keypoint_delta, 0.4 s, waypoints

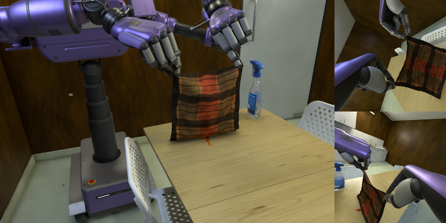R 7 216 862, 43 90 7, 70 -28 -65, 0, tips 27 68 216, 29 94 218, 12 79 110, -18 75 98, -39 73 89. L 259 217 946, 42 83 -38, 29 28 92, 0, tips 24 -71 218, 29 -94 221, 11 -78 110, -17 -75 98, -39 -73 89. Camera 1272, -2 40 92, 100 6 0

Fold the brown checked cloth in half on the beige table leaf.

R482469557495502505496502506t500507498i501492497m500500500r500501500l501500500 L480468557500504505500504505t503483495i503518494m500500500r499500500l501500500
